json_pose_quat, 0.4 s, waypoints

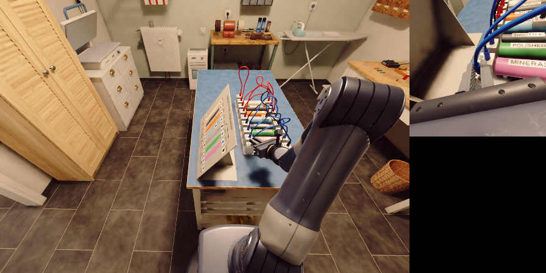R 535 -78 107, 83 36 -42, 41 -91 3, 13. Base. Camera 20 154 692, 68 1 -74, 2 -100 0
{"arm": {"position": [0.535, -0.078, 0.107], "rotation": [0.100, -0.823, -0.182, -0.528], "gripper": 0.013}, "base": [0.000, 0.000, 0.000]}

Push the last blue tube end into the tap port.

{"arm": {"position": [0.534, -0.078, 0.099], "rotation": [0.097, -0.822, -0.179, -0.532], "gripper": 0.000}}
